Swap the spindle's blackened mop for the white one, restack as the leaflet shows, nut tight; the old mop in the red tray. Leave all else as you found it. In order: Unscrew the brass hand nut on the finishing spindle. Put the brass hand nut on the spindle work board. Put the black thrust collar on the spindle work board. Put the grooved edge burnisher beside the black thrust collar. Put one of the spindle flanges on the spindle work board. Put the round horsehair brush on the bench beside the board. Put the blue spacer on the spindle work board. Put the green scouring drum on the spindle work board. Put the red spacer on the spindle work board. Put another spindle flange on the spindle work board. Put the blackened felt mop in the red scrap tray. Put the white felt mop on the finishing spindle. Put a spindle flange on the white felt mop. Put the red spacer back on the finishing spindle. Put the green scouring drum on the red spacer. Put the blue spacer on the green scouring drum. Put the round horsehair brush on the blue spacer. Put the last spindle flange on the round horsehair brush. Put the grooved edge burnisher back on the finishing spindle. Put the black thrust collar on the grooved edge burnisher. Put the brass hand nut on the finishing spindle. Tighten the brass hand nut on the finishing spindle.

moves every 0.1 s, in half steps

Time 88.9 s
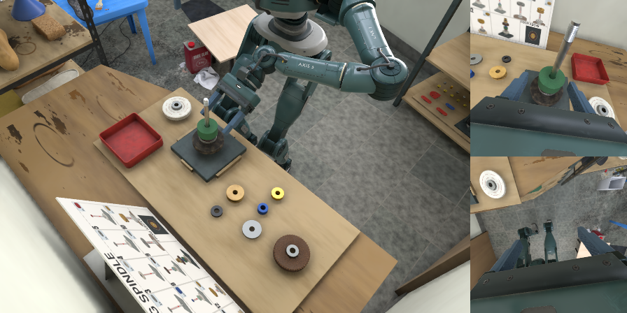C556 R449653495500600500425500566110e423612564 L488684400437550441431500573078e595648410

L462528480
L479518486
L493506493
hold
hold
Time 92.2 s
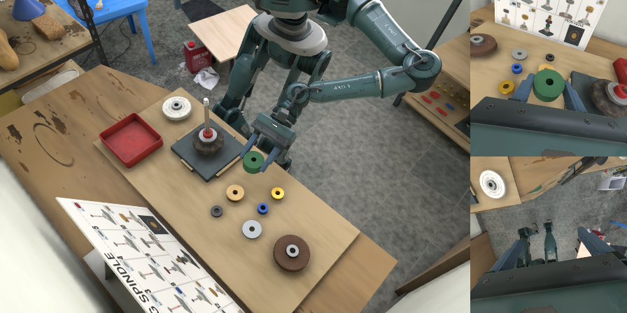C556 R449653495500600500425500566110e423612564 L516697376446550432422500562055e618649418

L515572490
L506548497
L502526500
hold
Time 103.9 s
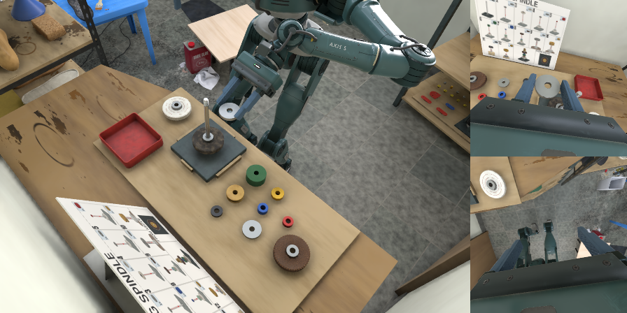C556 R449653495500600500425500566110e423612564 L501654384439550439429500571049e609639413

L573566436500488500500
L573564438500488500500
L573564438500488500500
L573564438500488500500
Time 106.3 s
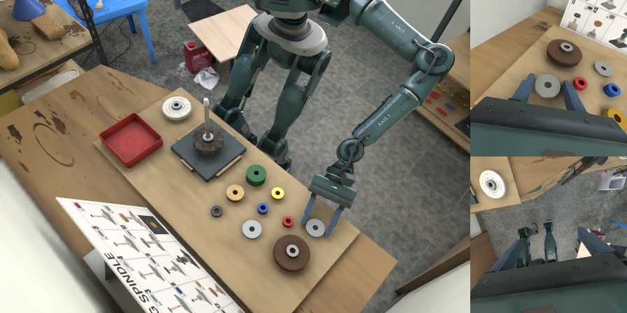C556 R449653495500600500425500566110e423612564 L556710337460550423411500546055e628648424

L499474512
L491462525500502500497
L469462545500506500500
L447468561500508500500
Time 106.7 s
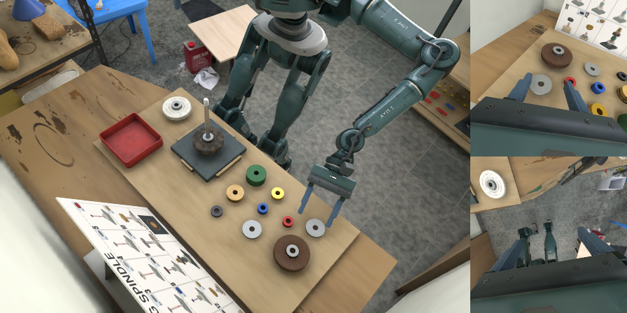C556 R449653495500600500425500566110e423612564 L553703343459550424412500548059e631646426

L432474571500510500500
L427480575500512500500
L425482576500512500500
L425482576500512502500
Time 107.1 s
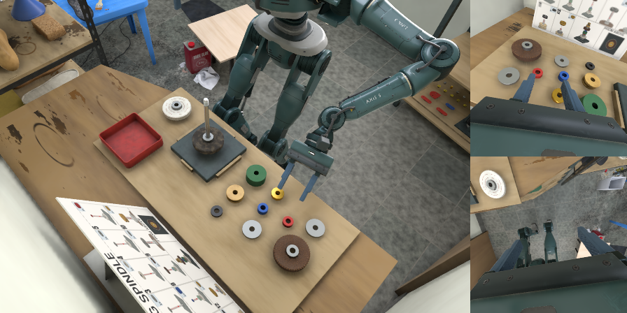C556 R449653495500600500425500566110e423612564 L538698358453550428416500555052e630646425

L425480578500512502500
L425482578500512500500
L425480576500512500500
L425480576500510500500
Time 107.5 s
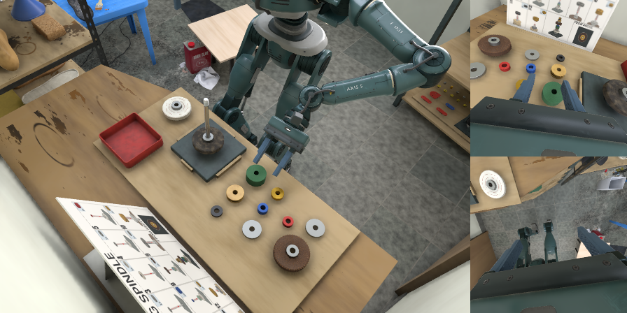C556 R449653495500600500425500566110e423612564 L522694375447550432421500562052e624649421

L425480576500510500500e449512472
L425482576500512500500e443510472
L425482576500512500500
L425484574500512500500
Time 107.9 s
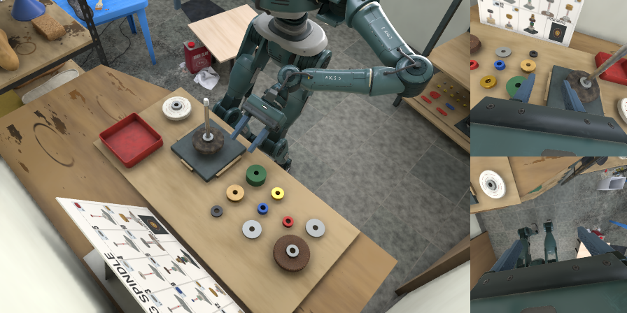C556 R449653495500600500425500566110e423612564 L508691389442550436426500567052e612652415

L428486567500512500500
L432496549500510500500
L438512519
L444526496
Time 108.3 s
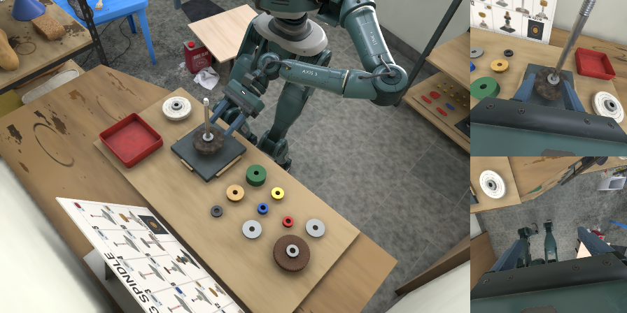C556 R449653495500600500425500566110e423612564 L493689401437550440431500573052e597656411

L456530483
L470524483
L487512489
hold
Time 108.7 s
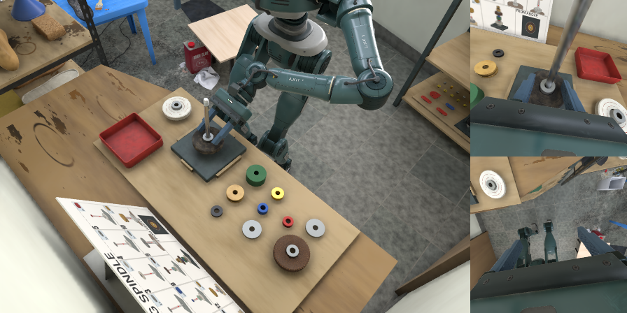C556 R449653495500600500425500566110e423612564 L484694398437550440431500572052e591659411

L500500500
hold
L500500500502500500469
hold
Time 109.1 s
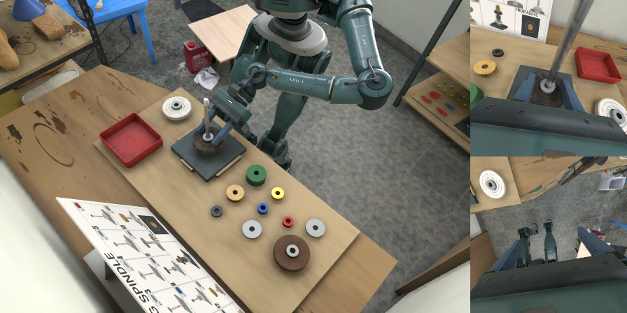C556 R449653495500600500425500566110e423612564 L484694398437550441431500573046e591659411

hold
hold
hold
hold
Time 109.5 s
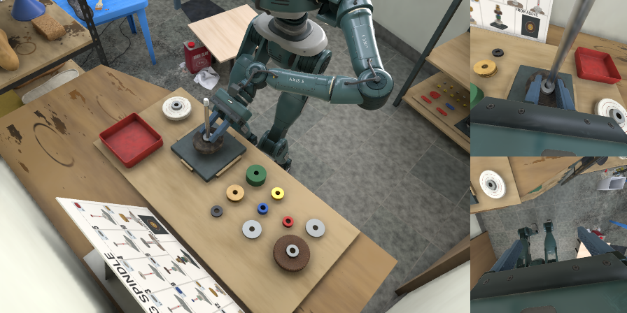C556 R449653495500600500425500566110e423612564 L484694398437550441431500573027e591659411

L500490500
L500468500
L500438498
L500412498
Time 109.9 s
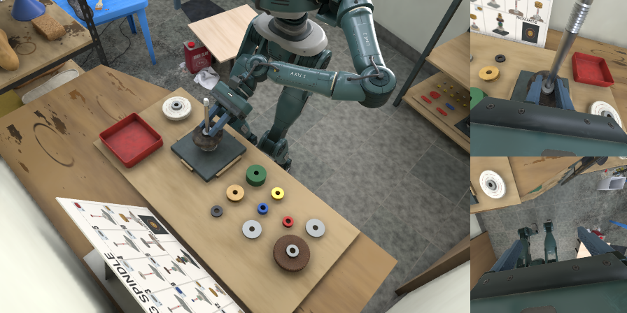C556 R449653495500600500425500566110e423612564 L484688398437551441431500573026e591656410

L500394498
L500388498
L500388498
L500390498e492446495
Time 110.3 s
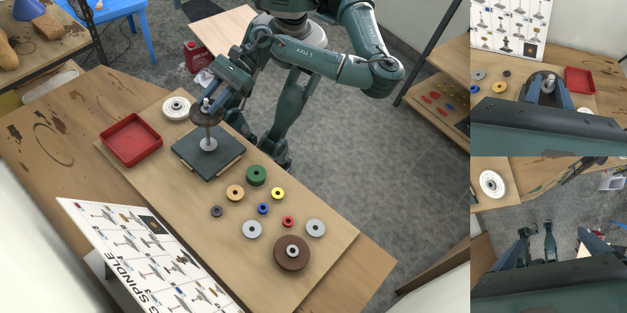C556 R449653495500600500425500566110e423612564 L484662398437551441432500573028e591646409

L500394498e488448497
L498400500e488454499
L488418501e476462499
L468448502e458476499
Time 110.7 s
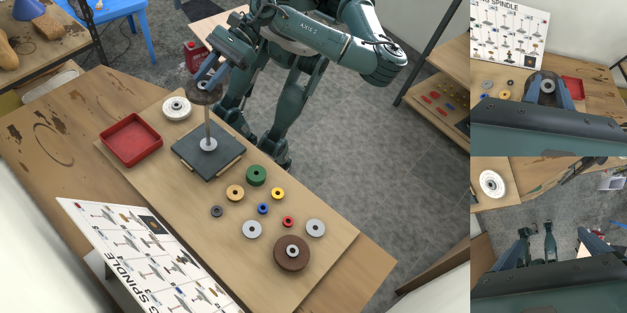C556 R449653495500600500425500566110e423612564 L484645398437551441431500573029e588636408

L441478506498500502500e436486501
L417502509
L404524512
L406548512500500500500
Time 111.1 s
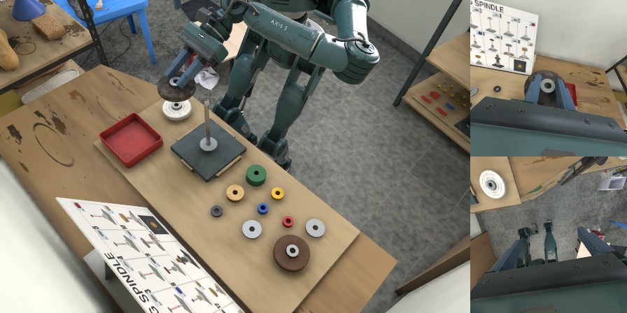C556 R449653495500600500425500566110e423612564 L465645400437550440431500573029e572635409

L414566511500498500500
L422576510
L426582510
L429584508500498500500
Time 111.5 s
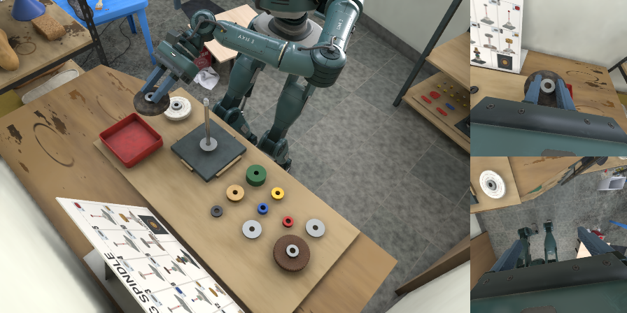C556 R449653495500600500425500566110e423612564 L448661402438550440430500572029e556641413

L429586508
L428584510
L430584510500498502500
L439586507
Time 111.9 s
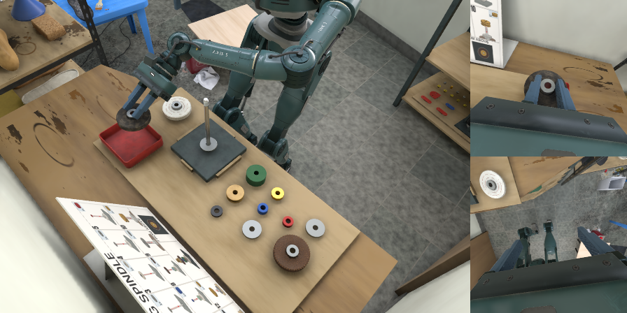C556 R449653495500600500425500566110e423612564 L433679403439550438429500570029e542650420

L453582507
L475568503
L494546501
L500524500
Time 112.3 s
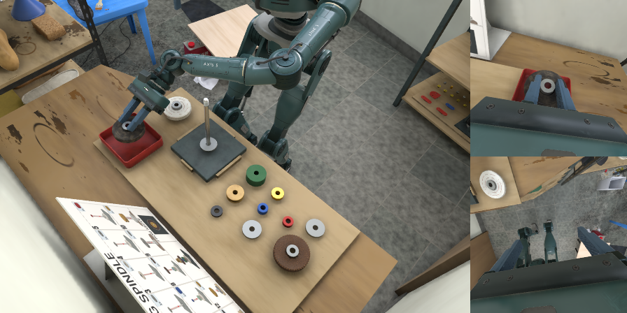C556 R449653495500600500425500566110e423612564 L428690404439550438429500570029e536657426

hold
hold
hold
L500518500
L500536500
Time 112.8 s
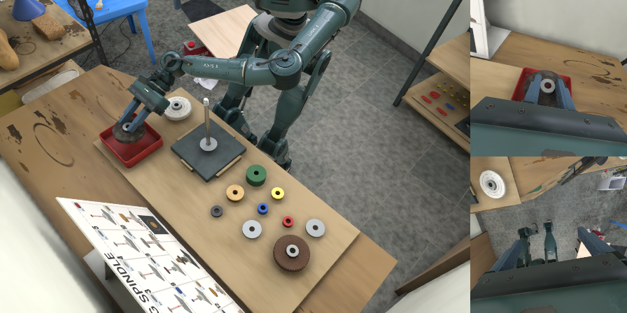C556 R449653495500600500425500566110e423612564 L428691404439550438429500570029e536658426

L500544502
L500538502
L500530500
L502522500
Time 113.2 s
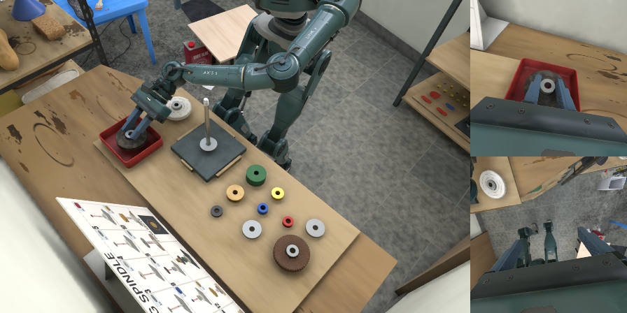C556 R449653495500600500425500566110e423612564 L428701404439550438429500570029e536662428

hold
L500504500
L500504500
hold
L500500500
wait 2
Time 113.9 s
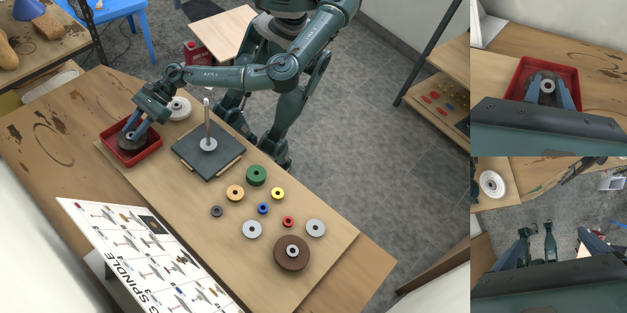C556 R449653495500600500425500566110e423612564 L428702404439550438429500570029e536662428

hold
L500500500500500500510
L500500500500500500506
hold
hold
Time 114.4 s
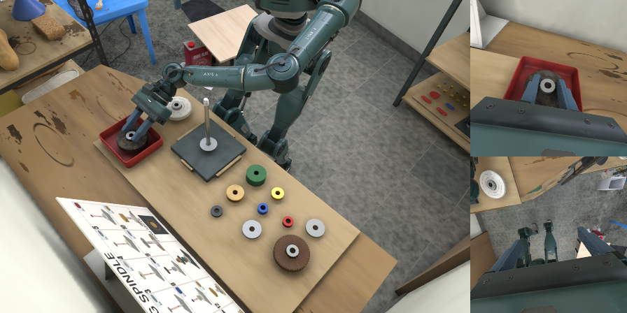C556 R449653495500600500425500566110e423612564 L428702404439550438429500570035e536662428

L500500500500500500517
L509486509
L520470520
L540470539500506500500
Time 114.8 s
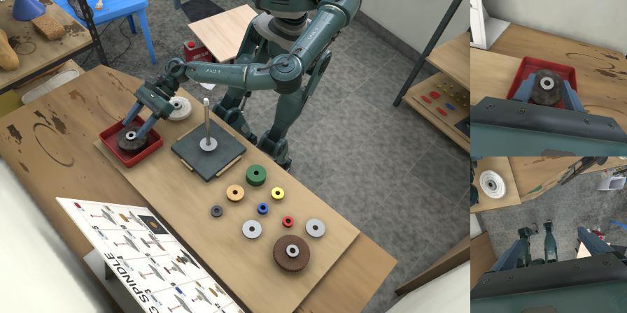C556 R449653495500600500425500566110e423612564 L431698407439550439429500571052e537661426

L558484559500512500500
L573498572500516500500
L578504579500516500500
L580508581500514498500
